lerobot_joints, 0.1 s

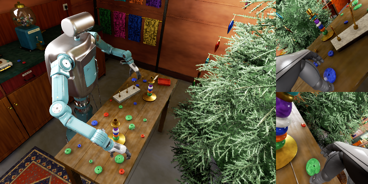R joints 42 59 -29 58 82 -52 -32, 539 -552 44, 0 -1 -100, 98 18 0, 79, tips 15 0 125, 24 94 126, 6 93 125. L joints 10 50 -16 121 41 -66 15, 437 282 45, 0 0 -100, -94 34 0, 73, tips 15 -2 124, 24 -90 126, 6 -91 125. Torso joints 321. Base. Camera 704 -1074 1010, -12 76 -64, 98 21 6
{"right_j1.pos": 41.6, "right_j2.pos": 59.0, "right_j3.pos": -29.1, "right_j4.pos": 57.9, "right_j5.pos": 81.8, "right_j6.pos": -52.0, "right_j7.pos": -31.6, "right_grip.pos": 82, "right_thumb_x.pos": 15.2, "right_thumb_y.pos": -0.1, "right_thumb_z.pos": 124.7, "right_index_x.pos": 23.8, "right_index_y.pos": 93.9, "right_index_z.pos": 125.5, "right_middle_x.pos": 6.1, "right_middle_y.pos": 93.4, "right_middle_z.pos": 125.3, "left_j1.pos": 10.2, "left_j2.pos": 49.7, "left_j3.pos": -15.7, "left_j4.pos": 120.7, "left_j5.pos": 41.1, "left_j6.pos": -65.7, "left_j7.pos": 14.6, "left_grip.pos": 76, "left_thumb_x.pos": 15.4, "left_thumb_y.pos": -2.4, "left_thumb_z.pos": 124.4, "left_index_x.pos": 23.9, "left_index_y.pos": -90.3, "left_index_z.pos": 125.5, "left_middle_x.pos": 6.3, "left_middle_y.pos": -90.9, "left_middle_z.pos": 125.3, "t1.pos": 320.5, "forward.pos": 0.0, "left.pos": 0.0, "turn_left.pos": 0.0}

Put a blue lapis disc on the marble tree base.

{"right_j1.pos": 41.6, "right_j2.pos": 58.6, "right_j3.pos": -29.1, "right_j4.pos": 57.3, "right_j5.pos": 81.8, "right_j6.pos": -51.7, "right_j7.pos": -32.2, "right_grip.pos": 77, "right_thumb_x.pos": 15.2, "right_thumb_y.pos": 3.8, "right_thumb_z.pos": 124.7, "right_index_x.pos": 23.7, "right_index_y.pos": 89.9, "right_index_z.pos": 125.6, "right_middle_x.pos": 6.0, "right_middle_y.pos": 88.4, "right_middle_z.pos": 125.3, "left_j1.pos": 10.0, "left_j2.pos": 49.4, "left_j3.pos": -15.9, "left_j4.pos": 120.2, "left_j5.pos": 40.7, "left_j6.pos": -65.2, "left_j7.pos": 14.4, "left_grip.pos": 70, "left_thumb_x.pos": 15.4, "left_thumb_y.pos": -7.4, "left_thumb_z.pos": 124.4, "left_index_x.pos": 23.9, "left_index_y.pos": -86.3, "left_index_z.pos": 125.5, "left_middle_x.pos": 6.3, "left_middle_y.pos": -85.9, "left_middle_z.pos": 125.3, "t1.pos": 320.5, "forward.pos": 0.0, "left.pos": 0.0, "turn_left.pos": 0.0}
